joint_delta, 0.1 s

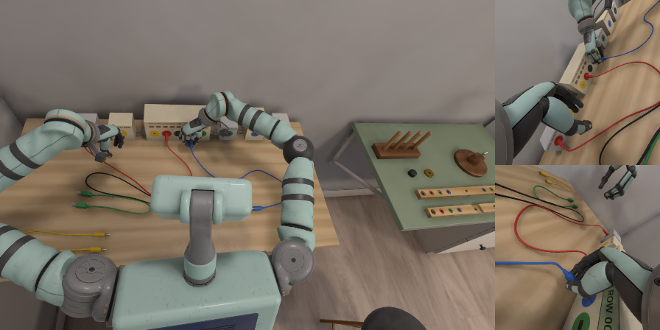R joints 124 46 -93 72 -61 69 107, 628 -3 847, 0 0 -100, -6 100 0, 9, tips 13 28 104, 18 50 105, 3 50 105. L joints 91 89 -32 121 124 -95 58, 523 221 952, 0 0 -100, -87 50 0, 26, tips 13 -20 105, 18 -59 105, 3 -59 106. Torso joints 67. Base. Camera 4 39 1653, 53 -24 -81, -15 -97 19

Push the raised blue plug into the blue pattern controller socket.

R499496500489500505493491t501521491i499486494m500490495 L500500500500500500500501t500500500i500500500m500500500 B500500500
